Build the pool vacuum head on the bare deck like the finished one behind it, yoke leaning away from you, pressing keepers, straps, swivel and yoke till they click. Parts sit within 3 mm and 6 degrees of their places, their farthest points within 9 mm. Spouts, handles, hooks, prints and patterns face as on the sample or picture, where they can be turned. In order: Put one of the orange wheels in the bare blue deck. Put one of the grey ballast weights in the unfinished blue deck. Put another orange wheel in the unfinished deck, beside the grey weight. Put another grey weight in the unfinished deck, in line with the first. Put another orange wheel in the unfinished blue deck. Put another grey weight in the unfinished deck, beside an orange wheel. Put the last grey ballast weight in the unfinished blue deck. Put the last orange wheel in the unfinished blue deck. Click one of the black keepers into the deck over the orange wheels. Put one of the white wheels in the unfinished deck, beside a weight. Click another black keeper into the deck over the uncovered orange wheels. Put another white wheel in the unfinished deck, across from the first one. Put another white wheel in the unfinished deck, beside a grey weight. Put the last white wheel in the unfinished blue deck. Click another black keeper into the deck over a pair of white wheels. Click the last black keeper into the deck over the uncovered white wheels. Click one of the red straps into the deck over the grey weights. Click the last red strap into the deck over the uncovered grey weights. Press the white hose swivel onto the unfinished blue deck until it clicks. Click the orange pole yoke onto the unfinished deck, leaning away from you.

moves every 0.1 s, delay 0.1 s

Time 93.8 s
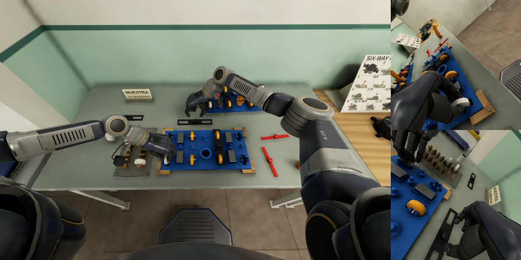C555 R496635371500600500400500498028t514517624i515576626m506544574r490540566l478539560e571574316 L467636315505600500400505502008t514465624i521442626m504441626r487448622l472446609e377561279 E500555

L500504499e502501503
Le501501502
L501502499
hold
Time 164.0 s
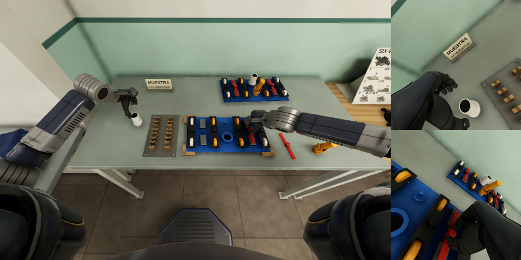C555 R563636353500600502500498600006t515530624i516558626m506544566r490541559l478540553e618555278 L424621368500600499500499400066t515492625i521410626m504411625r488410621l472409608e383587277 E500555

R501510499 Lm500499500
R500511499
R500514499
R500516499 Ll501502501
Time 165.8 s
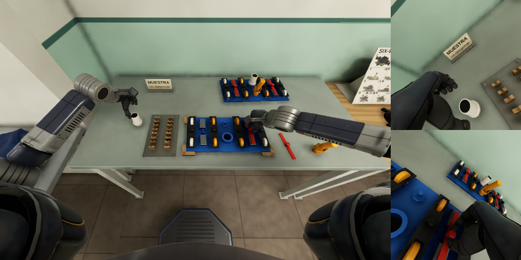C555 R563636353500600501500499600007t515528625i516556625m506544566r490542558l478541553e618555278 L424621368500600499500499400070t515496625i521410626m504411625r488410621l473409609e383587277 E500555

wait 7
Rt501506499i501496499
R500501500t500502500i500499500
R501501500t500499500i500501500
Rt500498500i500502500
Rt500497500i500504500
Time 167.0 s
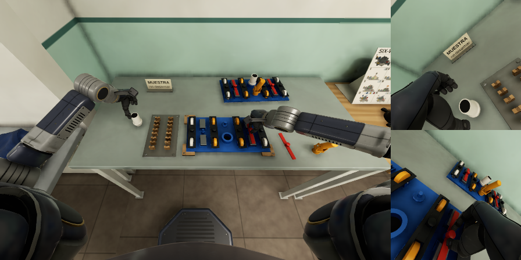C555 R563636353500600502500498600009t515526625i516557625m506544566r490542558l478541553e618556277 L424621368500600499500499400070t515496625i521410626m504411625r488410621l473409609e383587277 E500555

Rt500496500i499506500
R500501499t500487499i499516500m500500502r500499504l501498503
Rt500485499i499516500l500499503
Rt500485499m500498504
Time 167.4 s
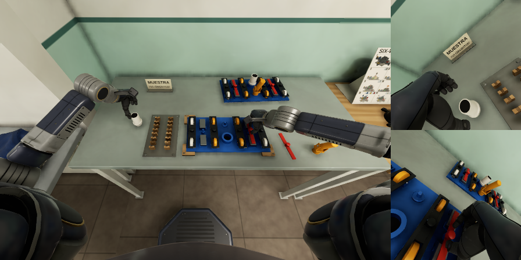C555 R563637353500600502500498600022t515519624i516569625m506544567r490541560l478540554e618556277 L424621368500600499500499400070t515496625i521410626m504411625r488410621l473409609e383587276 E500555

Rt500490499m500500506r500500502l500500502
Ri500502500m500500506r500500502
Rt500504501m500501504r500499504l501499504
R500499499
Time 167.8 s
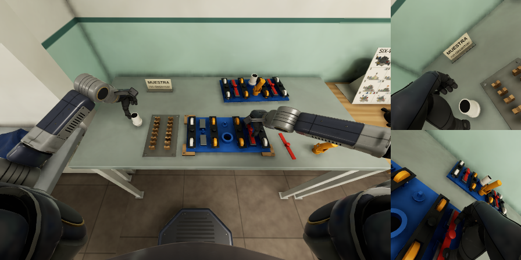C555 R563637353500600502500498600037t515507623i515576625m506543573r490541563l478540557e618556277 L424621368500600499500499400070t515496625i521410626m504411625r488410621l473409609e383587276 E500555

R500495499t500506501
R502489499t500505500
R508482496t500505500
R517479492500501500500i500496500m500500499l500500499
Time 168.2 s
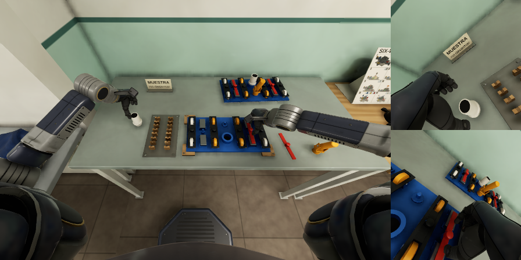C555 R563635353500600502500498600032t515513624i515577625m506543574r490540566l479539560e618554277 L424621367500600499500499400070t515496625i521410626m504411625r488410621l473409609e383587276 E500555

R531484487500502500500i499500500m500501500l501500500e507476475
R543490482500502500500t500504500i500496500m500500499l500500499
R550495479499503500500t500501500i500502500m500500501l500500501
R552499478499503501500t500499500e503480463
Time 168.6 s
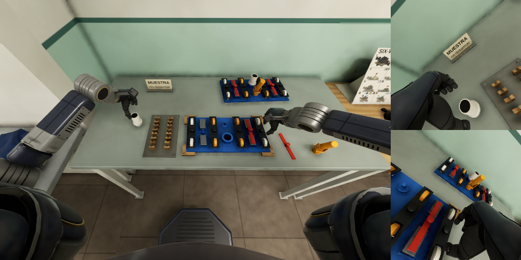C555 R579628347501600501503499600026t515518624i515574625m506544574r490540566l479539559e622545265 L424621367500600499500499400070t515496625i521410626m504411625r488410621l473409609e383587276 E500555

R551502479500503501500e500481468
R546505481500503500500t500499500
R535510485
R524514490499501500500l500500499
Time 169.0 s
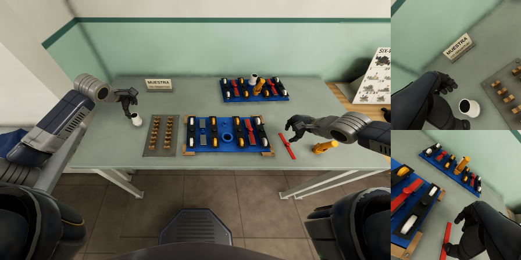C555 R598629339500600501507499600028t515517624i515577625m506544575r490540566l478539560e622537250 L424621368500600499500499400070t515496625i521410626m504411625r488410621l473409609e383587277 E500555

R512514494
R503511498
hold
R499501499
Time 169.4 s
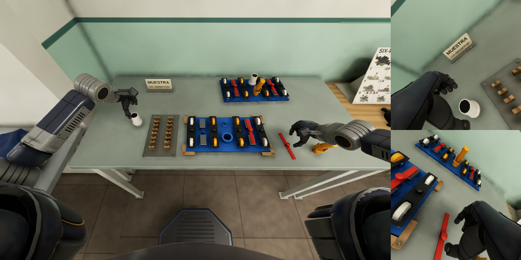C555 R605635337499600500508500600028t515517624i515577625m506544575r490540566l478539559e623539248 L424621368500600499500499400070t515496625i521410626m504411625r488410621l473409609e383587276 E500555

hold
hold
R499501498t500505500i500495500
R499504498
R499508498t500505500i500495500
